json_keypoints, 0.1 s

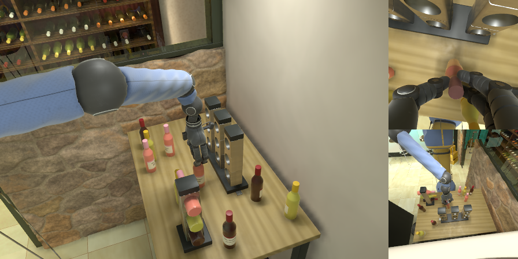R 913 44 160, 0 1 -100, 11 -99 -1, 10, tips 0 -16 175, 15 16 177, -15 17 177. Base. Camera 688 -831 1010, 20 77 -61, 95 -31 -8
{"arm": {"points": [912.6, 43.2, 279.7, 910.9, 59.0, 159.8, 914.1, 29.1, 159.6], "thumb": [0.0, -16.3, 175.4], "index": [15.2, 15.8, 177.0], "middle": [-15.2, 16.9, 177.0]}, "base": [0.0, 0.0, 0.000]}

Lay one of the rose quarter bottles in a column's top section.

{"arm": {"points": [912.1, 42.8, 282.3, 911.9, 53.6, 162.3, 914.0, 33.8, 162.2], "thumb": [0.0, 1.6, 167.1], "index": [15.2, 3.7, 172.4], "middle": [-15.2, 3.6, 171.9]}, "base": [0.0, 0.0, -0.001]}
